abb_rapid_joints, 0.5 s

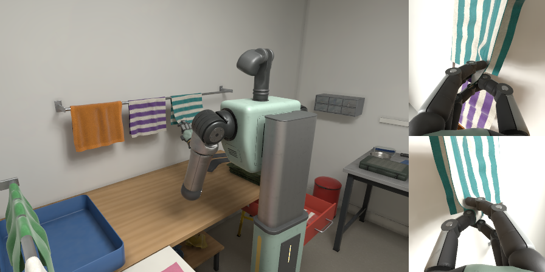R joints 14 11 -12 95 -4 16 17, 717 -145 1156, 81 32 50, -46 -19 87, 0, tips 0 0 143, 23 -11 141, 0 13 150, -23 -12 139. L joints 17 6 -42 94 41 10 4, 682 47 1151, 86 -4 50, 50 -2 -87, 0, tips 0 1 143, 23 8 143, 0 -12 149, -23 11 140. Torso joints 785. Base. Camera -687 726 1550, 81 -50 -30, -52 -85 1
T_ROB_R: MoveAbsJ [13.7,11.2,-12.1,94.6,-3.7,15.9,17.2], vmax, fine, tool0;
T_ROB_R: g_MoveTo 0.0;
T_ROB_R: Set_thumb [0.0,-0.2,142.9];
T_ROB_R: Set_index [23.0,-11.2,140.9];
T_ROB_R: Set_middle [0.0,13.1,150.1];
T_ROB_R: Set_ring [-23.0,-12.3,139.4];
T_ROB_L: MoveAbsJ [17.5,5.5,-42.5,93.8,40.9,10.1,3.6], vmax, fine, tool0;
T_ROB_L: g_MoveTo 0.0;
T_ROB_L: Set_thumb [0.0,0.6,142.6];
T_ROB_L: Set_index [23.0,7.7,142.6];
T_ROB_L: Set_middle [0.0,-11.9,149.5];
T_ROB_L: Set_ring [-23.0,10.6,139.9];
Set_torso [785.2];
Set_base [0.0,0.0,0.0];

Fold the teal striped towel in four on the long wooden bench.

T_ROB_R: MoveAbsJ [12.6,12.9,-11.1,102.3,-4.6,6.4,18.9], vmax, fine, tool0;
T_ROB_R: Set_thumb [0.0,22.5,127.1];
T_ROB_R: Set_index [23.0,-14.4,138.6];
T_ROB_R: Set_middle [0.0,-13.6,138.2];
T_ROB_R: Set_ring [-23.0,-12.5,139.4];
T_ROB_L: MoveAbsJ [16.9,6.1,-42.7,101.7,40.9,1.5,-1.3], vmax, fine, tool0;
T_ROB_L: g_MoveTo 0.5;
T_ROB_L: Set_thumb [0.0,-21.6,127.4];
T_ROB_L: Set_index [23.0,14.5,138.2];
T_ROB_L: Set_middle [0.0,13.1,138.2];
T_ROB_L: Set_ring [-23.0,10.8,139.9];
